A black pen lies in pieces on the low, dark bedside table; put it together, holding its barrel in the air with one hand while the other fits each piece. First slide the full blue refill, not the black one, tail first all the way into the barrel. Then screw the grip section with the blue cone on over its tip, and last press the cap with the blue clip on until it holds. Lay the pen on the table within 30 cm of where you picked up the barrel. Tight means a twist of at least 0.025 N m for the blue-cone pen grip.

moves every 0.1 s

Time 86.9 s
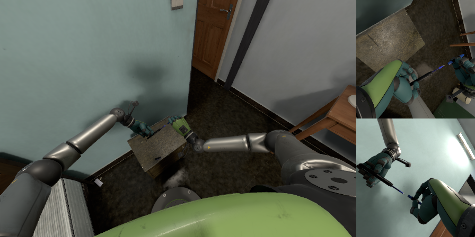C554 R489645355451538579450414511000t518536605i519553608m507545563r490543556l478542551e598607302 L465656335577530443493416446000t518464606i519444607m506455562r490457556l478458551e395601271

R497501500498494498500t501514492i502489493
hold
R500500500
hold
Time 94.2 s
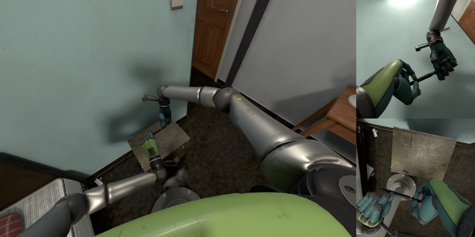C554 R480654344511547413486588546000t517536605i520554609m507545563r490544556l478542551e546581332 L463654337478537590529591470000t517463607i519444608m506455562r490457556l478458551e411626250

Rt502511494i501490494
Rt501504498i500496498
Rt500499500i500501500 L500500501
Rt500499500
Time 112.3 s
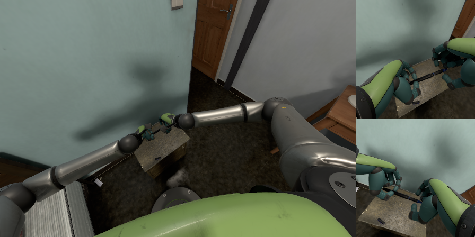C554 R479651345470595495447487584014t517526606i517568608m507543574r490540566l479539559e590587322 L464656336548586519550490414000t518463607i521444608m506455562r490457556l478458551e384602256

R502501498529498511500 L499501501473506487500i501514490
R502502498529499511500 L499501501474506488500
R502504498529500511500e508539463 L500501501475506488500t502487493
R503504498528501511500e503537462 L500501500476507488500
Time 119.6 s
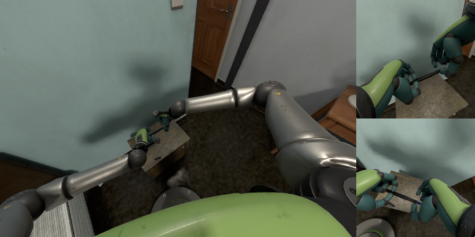C554 R479651346482594472452516586014t517526606i517568608m506543574r490540566l478539559e581575331 L464656336535584541553519418000t518463607i521444608m506455562r490457556l478458551e387609252

R501500496528495515500e532543472 L499501501472504484500t501487493i500513491e485474516
R501500497529496513500e527550466 L499501501472505485500t502486492i499514490e489474517
R503501497529498511500e522549463 L499501501473506487500e492476518
R502501498529499510500 L499501501474506487500e496479518
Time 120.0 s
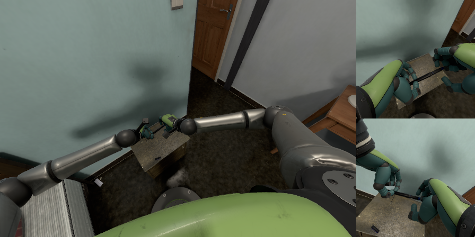C554 R479651345465594506448475581014t517526606i517568608m506543574r490540566l478539559e592593317 L464656336554584508548478415000t518463606i520444608m506455562r490457556l478458551e382598259

R503503498529499510500 L499501500475505487500t502487493e499483518
R502504498529500511500 L499501500476505488500
R502504498527501511500 L500502500476506488500
R502505499526501510500 L501501501477506487500t502489494i502512491
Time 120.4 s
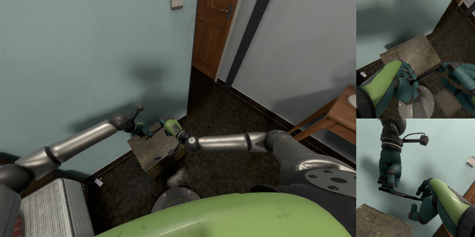C554 R479651344449573546455433558014t517526606i517568608m506543574r490540566l478539559e597609301 L464656335569566470531436429000t518463606i519444608m506455562r490457556l478458551e384593266

R502505500525501510500 L501501500478506488500t502490495i502511492
R502506498525502510500 L500501500479506488500t501494498i501507495
R501505498523503509500 L501501500481506489500t500495498
R499503498517502507500 L501501500486505492500
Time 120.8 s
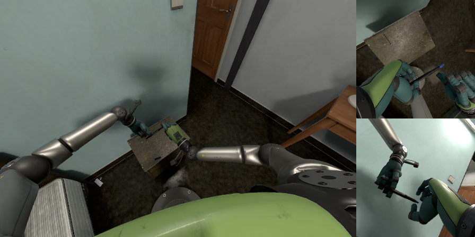C554 R479652345442545568467411531014t517526606i517568608m506543574r490540566l478539559e592618293 L464655334575540447512414451000t519463607i519444608m506455562r490457556l478458551e391595273

R499501499509501504500 L501500500494503496500
hold
L500500500500500500500
hold
hold
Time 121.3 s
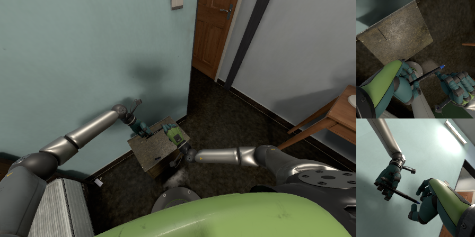C554 R479652344441537572470408524014t517526606i517568608m506543574r490540566l478539559e590620292 L465655334575534443507411456000t519463607i519444608m506455562r490457556l478458551e393596275

R496501506t500505500i500495500
R492503511 Lt500494497
R493502509i500495500 Li502508495
Ri501495500
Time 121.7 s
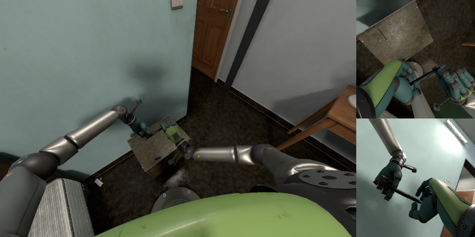C554 R477652348441537572470407524008t517530606i518564608m506543574r490540566l478539559e588620294 L465655334575534443507411456000t518463607i519444608m506455562r490457556l478458551e393596275

Rt500501500i501495500 Li501508495
Rt500501500i501494500
Rt500503500i500494499
Rt500504500i500494500
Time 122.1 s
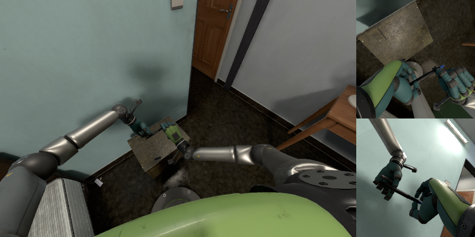C554 R477652348441537572470408524004t517532606i519559608m506543574r490540566l478539559e587620294 L465655334575534443507411456000t518463607i519444608m506455562r490457556l478458551e393596275

Ri500495500
R500500500499500499500t500503500i501495500
R500500500495501497500t501501499i501497498 L500500500504499503500
R500499500492502495500t501507495i502492494m500500498r500501498l501501498 L500499500509498506500
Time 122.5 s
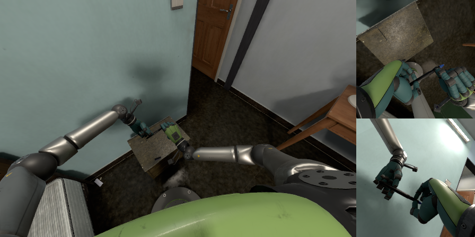C554 R477653348443541571468409527000t517534607i519554609m506543574r490540566l478539559e588620294 L465655334574537444509412454000t518463607i519444608m506455562r490457556l478458551e393596274

R500499500489503492500t502513492i503488491m500500497r500500497 L500499499512498508500
R500499500486503490500t501514492i502488491l501501497e508496499 L500499500513497510500
R500498500485502490500t502515492i503486491m500500497r500500497 L500499500514497510500
R500497501486502491500m500500497r500500497l500500498 L500499499515497510500
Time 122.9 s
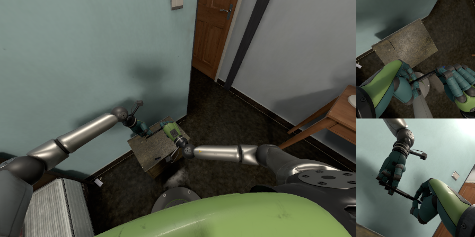C554 R477653348452561563458421545000t518536605i519553607m506543571r490540563l479540556e591619293 L464655334570557457523425438000t518464607i519444608m506455562r490457556l478458551e387593271

R500498500486503490500m500500497l500500498 L500499499515497510500e489492494
R499498501485503490500m500500497r500500497l500500498 L500499499515497510500t500492497
R499499501485503490500 L500499499514497510500t500493497
R499500501485503490500m500500497r500501497l500501498 L500500499514498510500i502508494
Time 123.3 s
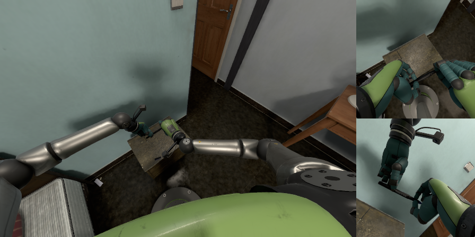C554 R477653347463577551451437560000t518535606i519553608m506543567r491540560l479540554e591615299 L464656334562573472534442426000t518463607i519444608m506455562r490457556l478458551e383590268

R499500500485503490500 L500500499515498510500
R499500500485502490500m500500497l500501498e490485523 L500500499515497510500t500491496i502510493
R500499501484502489500m500501498r499501498 L501499499515497511500t500493497i501509494
R500499501485503489500 L501499499515497510500t500494498i501508495
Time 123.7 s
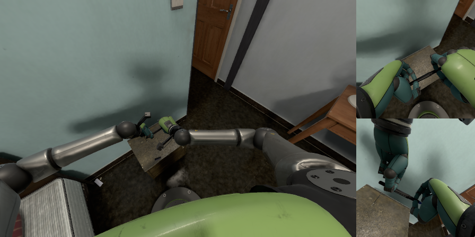C554 R478653347478591534446460574000t518536606i519553608m506543564r491541558l479541552e586609308 L464656335551586492545466417000t518463606i519444608m506455562r490457556l478458551e383593266

R499500500487503491500 L501500499513497509500t500492497i502509494
R499500500489502493500 L500500499510498507500t500493497e503506499
R500500500493501496500m500501499r500502499l500501499 L501499500506499504500i502508494e502502501
Lt501493497
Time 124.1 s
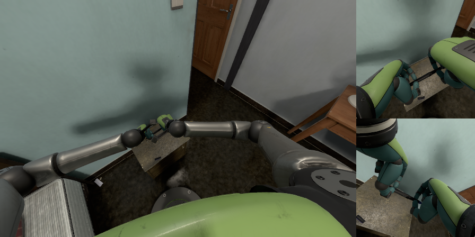C554 R478653346491598517445481581000t518536606i519553608m506544563r490542556l478541551e582606313 L464656335540591510551487415000t517464607i519444608m506455562r490457556l478458551e384596265

hold
hold
Rt501508496i502493496
Rt501500500i500499500
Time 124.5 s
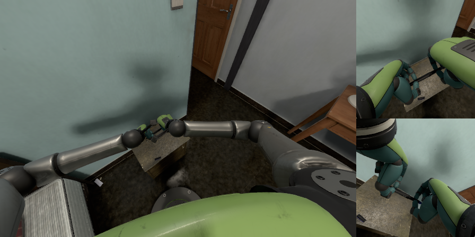C554 R478653346491598517445481581000t518536606i520553608m506545562r490543555l478542550e582606313 L464656335540591510551487415000t518464607i519444608m506455562r490457556l478458551e385596265

Rt500499500i500501500
Rt500498500i498501500
Rt500498500i499502500
Rt500497500i499503500
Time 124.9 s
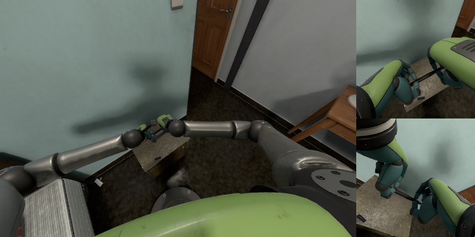C554 R478653346491598517445481581001t518534606i519554608m506545562r490543555l478542550e582606313 L464656335540591510551487415000t518464608i519444607m506455562r490457556l478458551e385596265

Rt499492501i498511499m500499504r500500503l500500502
Rt499489501i498514499m500498507r500498506l501498505
Rt499493501m500499508r500498504l501497506
Rt500498499m500500507r500498506l500499503
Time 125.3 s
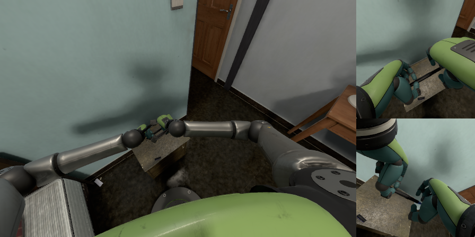C554 R478653346491598517445481581015t517525607i517566607m506543568r490542559l478541554e582606313 L464656335540591510551487415000t518464608i519444607m506455562r490457556l478458551e385596265

Rt500501499m500500505r500500503l500500502
Rm500500503r500501503l500500502
Rr500500502
Rl500500502
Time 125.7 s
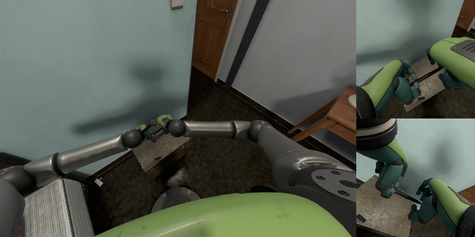C554 R478653346491598517445481581017t517524606i517569607m506543574r490542564l478540558e582606313 L464656335540591510551487415000t518464608i519444607m506455562r490457556l478458551e385596265

Lt501491495i501507496
Rr500499501l501500501
R501497500
R502493500
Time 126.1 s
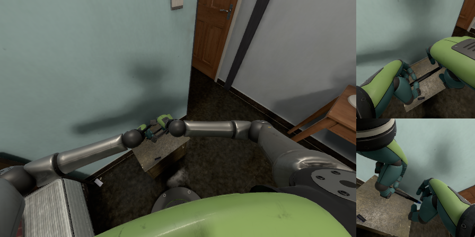C554 R478653346491598517445481581017t517524606i517569607m506543574r490540565l479540559e582606313 L464656335540591510551487415000t518464608i519444607m506455562r490457556l478458551e385596265

R507486502r500500501l500499501
R516479506
R520487506499502501500 L496502500501500501500
R517507503496505502500e514497495 L489506499502501502500
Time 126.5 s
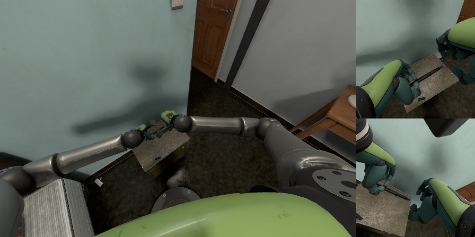C554 R485647348490598515447482583017t517524606i517569607m506543574r490540566l479539560e587602314 L462656335539592511551489415000t518464608i519444607m506455562r490457556l478458551e384596264

R510530497494507504500e506508490 L477513498505502505500
R502549492493509505500 L464521497508504508500i501506497
R495559488492510505500 L456529496511505510500t501490494i502507497
R490560487491511505500 L454535496513505512500e488504472
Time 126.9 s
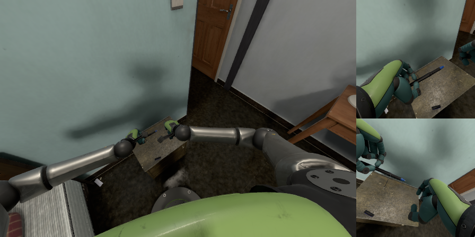C554 R485666345486599507458488590017t517524606i517569607m506543574r490540566l479539560e587610307 L448665334530594519547503412000t518464608i519444607m506455562r490457556l478458551e379596255

R487559487491511506500 L458538498514506513500t501489493i502509495
R486561486492511506500e476527479 L463542499514506514500t501487493i501511494
R485559486492511505500e474524479 L473537499512505512500t501486491i500512492
R484559485492511505500e470524477 L484527500509504509500t502485491i500513491
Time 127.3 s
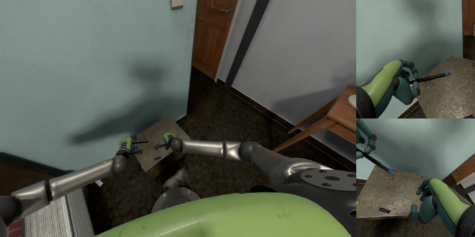C554 R478695337477597495476499597017t517524606i517569607m506543574r490540566l479539560e576622297 L431683334512592537535531411000t516463607i524444608m506455562r490457556l478458551e379601246

R481556485492510506500e466522477 L493515501505502505500t504484490i498514490
R477556484492510506500e460520477 L498506500502501502500t504486491i499513491
R476554485493509505500e456517478 Lt504489494i502509495
R479550488495507503500e454511481 L500500500t502491494i501506497
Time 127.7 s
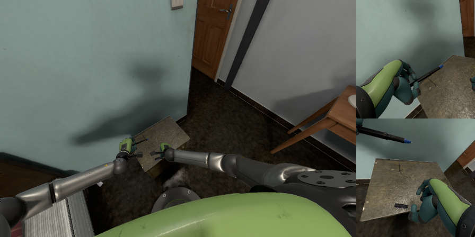C554 R468720330468594488490509599017t517524606i517569607m506543574r490540566l479539560e559631288 L430686335510591539532534412000t518464608i519444607m506455562r490457556l478458551e380604245

R486541491497505502500e460506485
R492527496
R498516499
R500506500
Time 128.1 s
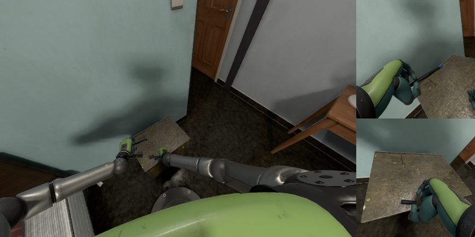C554 R465730329466593488493511599017t517524606i517569607m506543574r490540566l479539560e546632283 L430686335510591539532534412000t518464607i519444607m506455562r490457556l478458551e380604245

hold
hold
R500500500
R499503499500499500500t500501500i500499500
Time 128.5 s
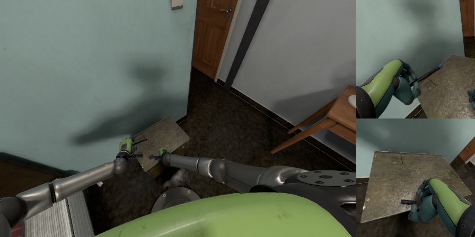C554 R465731329466593488493510599017t517524606i517569607m506543574r490540566l479539560e546632283 L430686335510591539532534412000t518464607i519444608m506455562r490457556l478458551e380604245

R497508498500496500500t500506498i501494498m500500499r500500498l500500498
R496513499500494500500t500502500i500499500m500500501r500500499l501500500
R495517499500493500500t501507498i501494498m500500499r500500498l500500498
R496517499500494500500t500499501i500501501m500500501r500500501l500500501e474494503
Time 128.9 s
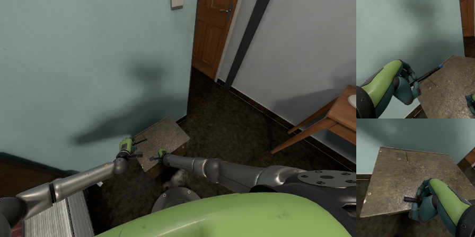C554 R463736328467593485485511598011t517528605i517566607m506543574r490540565l479539559e539631283 L430686335510591539532534412000t518464607i519444608m506455562r490457556l478458551e380604245

R498513501t500501500i500496500m500500499r499500500l500501500e477493503
R501509502t500497501i500502501m500500501r500500501l500500501e482495501
R500506502t500498501i500502501
R500504501
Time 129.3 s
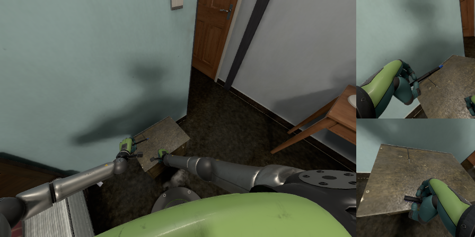C554 R463740329468593484483510598010t517528606i518563605m506543574r490540566l478539559e530629283 L430686335510591539532534412000t518464607i519444608m506455562r490457556l478458551e380604245

hold
Ri499505503
Ri498507504
hold
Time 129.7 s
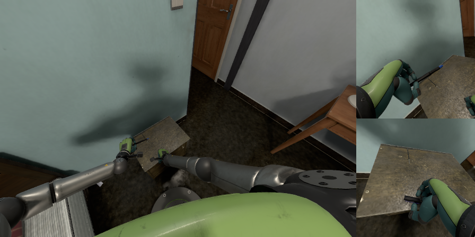C554 R463740329468593485483510598011t517527607i518563605m506543574r490540566l478539559e530629283 L430686335510591539532534412000t518464607i519444608m506455562r490457556l478458551e380604245

Rt500505500i499499503
Ri500498503
Rt500505500
Rt500503500i500497502
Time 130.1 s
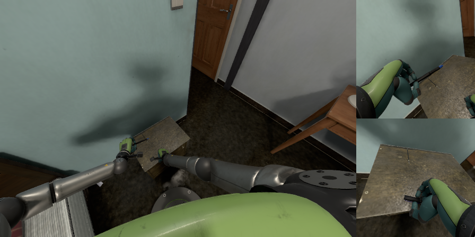C554 R463740329468593485483510598005t517532607i518561606m506543574r490540566l478539559e529629283 L430686335510591539532534412000t518464607i519444608m506455562r490457556l478458551e380604245

Rt500503500i500497502
R501503496
Rt500499499i499501501
Rt501501498i500499500m500500499
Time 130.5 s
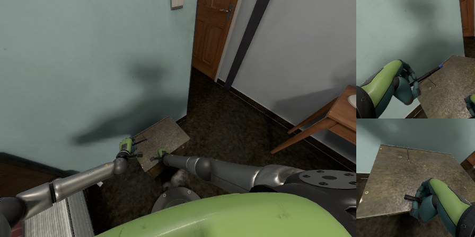C554 R463740329468593485483510598003t517533606i518559606m506543574r490540566l478539559e529629283 L430686335510591539532534412000t518464607i519444608m506455562r490457556l478458551e380604245

Rt501505497i501496499m500500497r500500497l501500497
Rt501508496i501493498
Rm500500497r500500497
Rm500500497r500500497l501501497
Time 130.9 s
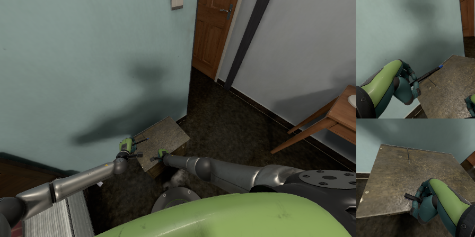C554 R463740329468593485482510598001t518534606i519558606m506543571r490540563l479539557e529629283 L430686335510591539532534412000t518464607i519444608m506455562r490457556l478458551e380604245

Rt501508496i501493498m500500497r500500497
Rm500500497
Rm500500497r500500497l500500498
hold
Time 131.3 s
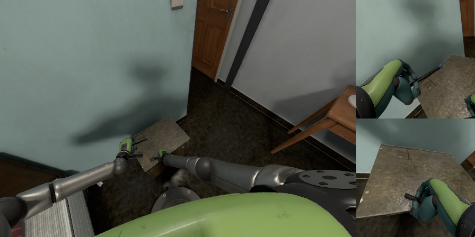C554 R463740329468593485482510598001t518534606i519558606m506543567r491540559l479540554e529629283 L430686335510591539532534412000t518464607i519444608m506455562r490457556l478458551e380604245

Rm500500497r500501497l500500498
hold
hold
R501502497t501512494i502490496m500501498r499501499l500501499
R501500498t501513493i502489495
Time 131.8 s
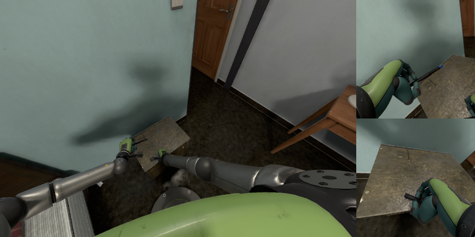C554 R463740329468593485483510598001t518534606i519558606m506544564r490541557l479540552e530629283 L430686335510591539532534412000t518464607i519444608m506455562r490457556l478458551e380604245

R501496499t501514493i502488495m500501499r499501499
R501491499t501513493i501490495r500502499l500501499e521502509
R500485499t500509495i500494498m500501499
R500482500t501507496i500496499
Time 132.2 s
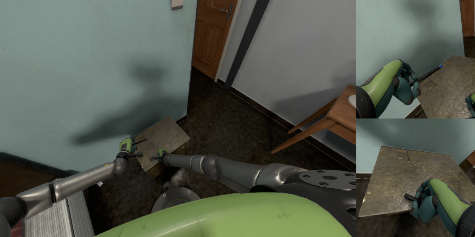C554 R463736328468593485483510598002t518534607i519557607m506545563r490543556l478542551e538630286 L430686335510591539532534412000t518464607i519444608m506455562r490457556l478458551e380604245

R500488500t501509495i501495498
Rt501507495i501496498
R500500500t500507496
hold
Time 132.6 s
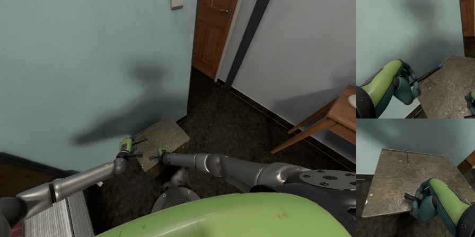C554 R463733328468593484483511598002t518534607i519557607m506545562r490543556l478542551e542630288 L430686335510591539532534412000t518464607i519444608m506455562r490457556l478458551e380604245

R500499500 Lt501490494i501505498
R501494502499499499500
R502486504499499498500
R505472510497498496500 L503498500501500498500
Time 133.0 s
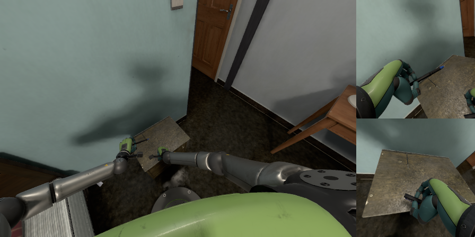C554 R463731329469594483482511598002t518534607i519557607m506545562r490543556l478542551e545629290 L430686335510591539532534412000t518463607i518443609m506455562r490457556l478458551e380604245

R508460514494496493500t501508495m500500501e526480537 L507496499502500496500
R511452518492494491500t501509494i501494497e524472544 L513493498504500493500t501493495i501507496
R513448520490493489500t501511494i501493497e519467544 L518491498505500490500
R514447521489492489500t501512493i501491496e513465540 L520490497506501489500
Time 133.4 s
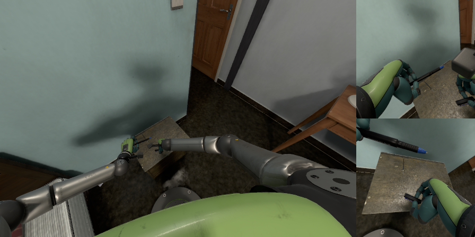C554 R469711336483594472478524594002t518534607i519557607m506545563r490543556l478542551e555618307 L435683334519588544536535414000t518463606i518443609m506455562r490457556l478458551e381605243

R513445522490492489500t501514492i501490495e509465536 L520491497506501489500
R513445522490492488500t501515491i502489494e504465531 L515493498504501491500
R513447522490493488500e499467527 L509495499503501494500
R511449522490493489500e496469523 L504497500502500497500
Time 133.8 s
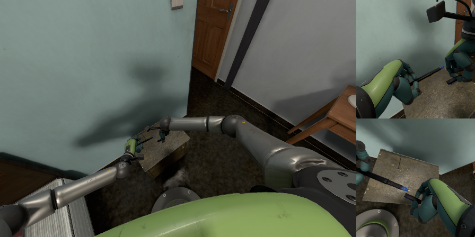C554 R475687345503590457473542587002t518534607i519557606m506545563r490543556l478542551e558604320 L442679334531581549539536416000t518463606i518443609m506455562r490457556l478458551e381607241

R510452520491493490500e492472519
R503464513493495492500e489479513
R496478505495497494500 Lt501493497
R493491500t502513492i502491496
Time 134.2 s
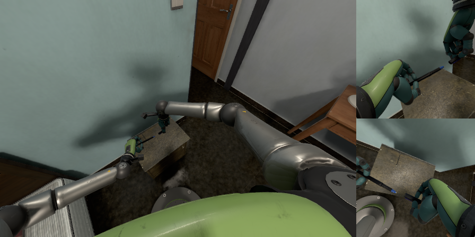C554 R478672350516585449473553580002t518534607i519557606m506545563r490543556l478542551e554594326 L443679334532581550540537416000t518463606i518443609m506455562r490457556l478458551e382607241

R494498498t501509494i501495498m500500499
R497501499t500507495i500496499
hold
hold
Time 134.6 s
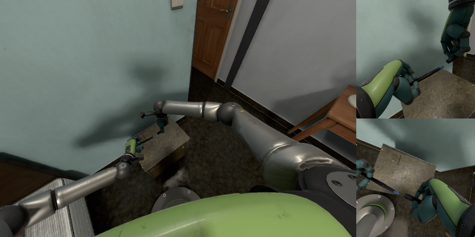C554 R476671349517584448473554579002t518534607i519557607m506545562r490543556l478542551e552594326 L443679334532581550540536416000t518463606i518443609m506455562r490457556l478458551e382607241

Li502508495
hold
R499502497500502502500
R499503494499505504500
